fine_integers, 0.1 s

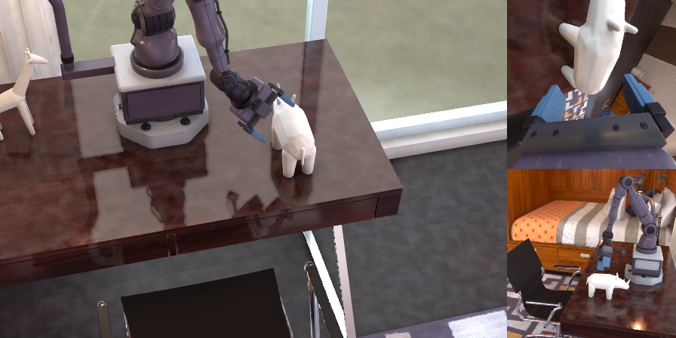R 229 230 148, 2 64 -77, -36 72 59, 94. Camera 1619 -196 1470, -67 18 -72, 25 97 2
22937,23018,14832,-5131,27825,10009,9400

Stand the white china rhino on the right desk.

22607,23449,14196,-2977,28394,11004,9400
